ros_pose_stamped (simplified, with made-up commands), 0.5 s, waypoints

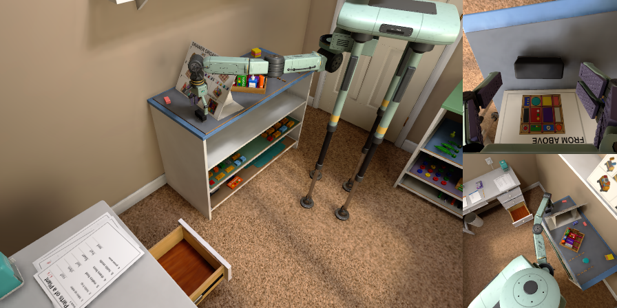R 756 457 828, 0 0 -100, 89 -45 0, 99. Base. Camera 76 1526 1695, 30 -66 -69, -90 -43 1
pose: {position: {x: 0.7563, y: 0.4572, z: 0.8284}, orientation: {x: 0.851, y: 0.525, z: 0.000, w: 0.002}}
gripper: {position: 0.0995}
base: {forward: 0.0000, left: 0.0000, turn_left: 0.000}

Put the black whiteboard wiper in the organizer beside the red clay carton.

pose: {position: {x: 0.7553, y: 0.4564, z: 0.8021}, orientation: {x: 0.851, y: 0.525, z: 0.000, w: -0.002}}
base: {forward: 0.0001, left: 0.0000, turn_left: 0.000}
